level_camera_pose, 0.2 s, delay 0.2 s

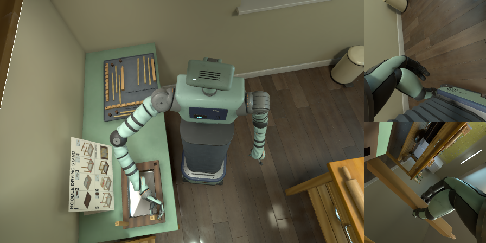R -222 1324 44, 3 7 -100, 100 2 3, 16, tips 13 18 106, 17 46 105, 4 47 103. L 418 1745 510, -40 92 -1, -62 -28 -73, 30, tips 13 -18 104, 17 -61 105, 3 -60 105. Base. Camera 2300, -6 91 41, 100 6 0
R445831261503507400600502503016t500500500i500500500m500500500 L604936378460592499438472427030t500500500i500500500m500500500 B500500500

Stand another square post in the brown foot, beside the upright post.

R445834261503507400600502504001t501510498i500492497m500498499
